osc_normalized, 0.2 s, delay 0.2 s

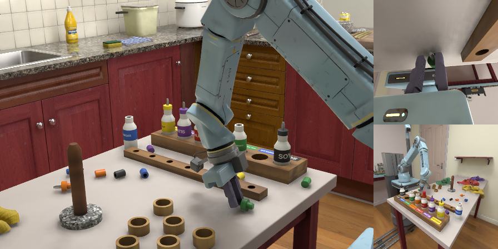R 448 -54 24, -34 -6 -94, 18 -98 0, 19. Camera -103 737 506, 63 -71 -31, -76 -65 -3

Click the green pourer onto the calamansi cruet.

[0.003, 0.006, -0.001, 0.000, 0.000, 0.000, 1.00]
